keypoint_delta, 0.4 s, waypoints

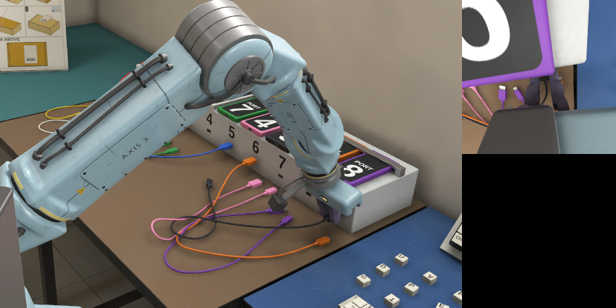R 215 641 993, 26 94 22, 63 0 -78, 14. Base. Camera 679, 3 47 88, 100 -6 0

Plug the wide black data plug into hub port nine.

R510503509514498493496498516
